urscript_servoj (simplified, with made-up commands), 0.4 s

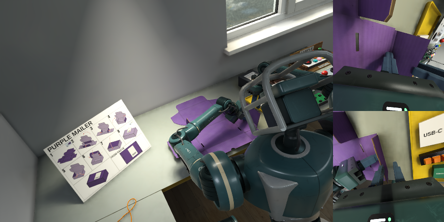R joints 88 40 -81 81 -73 93 -147, 505 -174 880, -16 29 -94, 12 -94 -31, 26. L joints 72 12 -77 82 -99 59 -106, 504 -117 819, 12 -61 -78, 13 -77 63, 0. Torso joints 269. Base. Camera -367 358 1698, 79 -6 -61, -22 -96 -19
right: servoj([1.5361, 0.6988, -1.4168, 1.4095, -1.2823, 1.6238, -2.5569])
right: rq_move(195)
left: servoj([1.2594, 0.2178, -1.3415, 1.4295, -1.7303, 1.0219, -1.8492])
left: rq_move(255)
set_torso([0.269])
set_base([0.000, 0.000, 0.0000])

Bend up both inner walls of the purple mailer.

right: servoj([1.5692, 0.5067, -1.4318, 1.0346, -1.1718, 1.9016, -2.7215])
left: servoj([1.2457, 0.2130, -1.3720, 1.4020, -1.7425, 1.0429, -1.8625])
set_base([0.000, 0.000, 0.0002])
